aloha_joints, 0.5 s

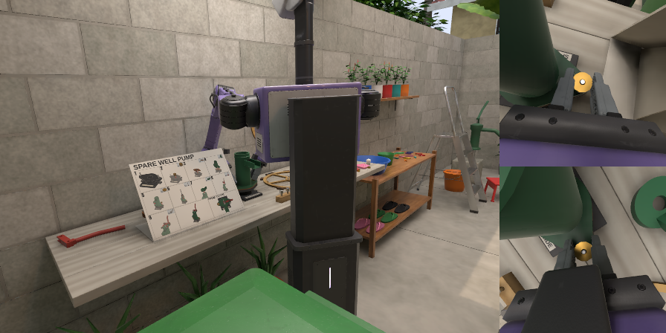R joints 92 1 56 71 -40 -46 -38, 495 115 882, -7 43 -90, 99 16 0, 27. L joints 107 0 -14 78 62 -94 34, 419 240 883, -58 -43 -69, -60 80 0, 27. Torso joints 822. Base. Camera -929 364 1282, 96 -16 -23, -17 -98 -5
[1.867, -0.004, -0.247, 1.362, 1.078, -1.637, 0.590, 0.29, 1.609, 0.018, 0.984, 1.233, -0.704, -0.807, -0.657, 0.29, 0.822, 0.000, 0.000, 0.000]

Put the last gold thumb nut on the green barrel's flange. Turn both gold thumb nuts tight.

[2.014, 0.187, -0.265, 1.715, 1.361, -1.295, 0.575, 0.18, 1.414, -0.156, 1.183, 0.744, -0.494, -1.479, -1.309, 0.18, 0.822, 0.000, 0.000, 0.000]
